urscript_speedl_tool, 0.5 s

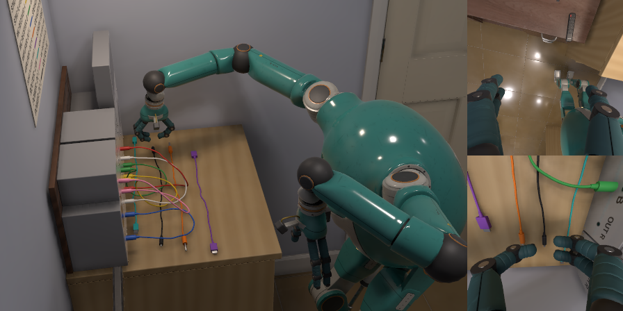R -277 1220 1809, -11 98 14, -97 -7 -24, 23, tips 0 -21 130, 12 20 131, -12 20 131. L 155 1044 1064, 0 100 0, -32 0 95, 126, tips 0 75 145, 12 -74 147, -12 -74 147. Base. Camera 1305, -1 58 81, 100 1 0

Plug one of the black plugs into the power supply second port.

speedl(in_tool([-0.064, -0.003, 0.092, 0.02, -0.02, 0.08]), a=5) # right
rq_move(207) # right
set_thumb([0.000, 0.000, 0.000]) # right
set_index([0.000, 0.000, 0.000]) # right
set_middle([0.000, 0.000, 0.000]) # right
speedl(in_tool([0.000, 0.000, 0.000, 0.00, 0.00, 0.00]), a=5) # left
rq_move(0) # left
set_thumb([0.000, 0.000, 0.000]) # left
set_index([0.000, 0.000, 0.000]) # left
set_middle([0.000, 0.000, 0.000]) # left
set_base([0.000, 0.000, 0.000])
